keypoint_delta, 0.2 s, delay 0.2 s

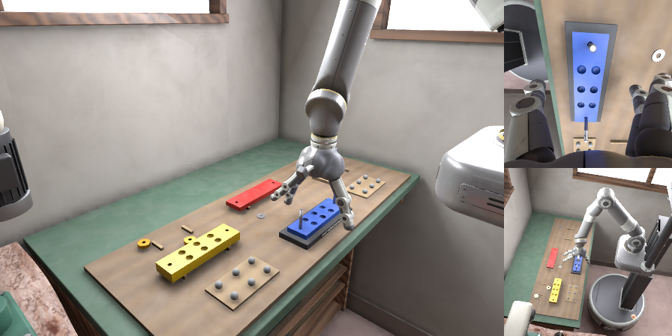R 167 452 766, -1 100 1, -75 -1 66, 152, tips 0 -91 177, 30 117 164, 0 90 179, -30 119 161. Base. Camera 516, 0 40 92, 100 0 0

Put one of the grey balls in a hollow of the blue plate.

R500478500487500509514500492t500511499i500508493m500489500r500505496 B500500500
